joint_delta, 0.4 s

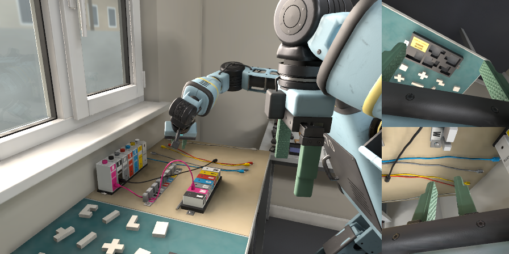R joints 124 27 -109 90 -108 102 -36, 572 -254 125, 14 -58 -80, 99 15 6, 26. L joints 156 76 -92 126 -60 112 -124, 331 350 340, 1 0 -100, 0 100 0, 110. Torso joints 397. Base. Camera 453 742 526, 7 -95 -31, -100 -8 1

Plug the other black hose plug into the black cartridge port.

R524556413503678541753500 L502499501499501501501500 B500500500
